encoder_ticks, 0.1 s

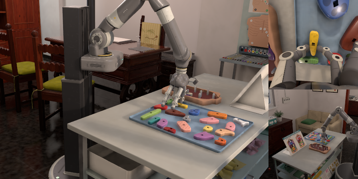R joints 10 39 -2 112 -6 34 91, 548 -104 848, 0 0 -100, -41 -91 0, 22, tips 0 -24 176, 30 124 157, 0 21 179, -30 124 157. Torso joints 784. Base. Camera 596 -1759 1450, -17 93 -31, 98 19 4
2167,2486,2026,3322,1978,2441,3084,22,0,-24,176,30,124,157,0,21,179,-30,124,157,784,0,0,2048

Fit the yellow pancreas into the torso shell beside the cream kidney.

2168,2486,2026,3322,1979,2441,3083,5,0,-15,173,30,117,163,0,5,173,-30,118,163,784,0,0,2048
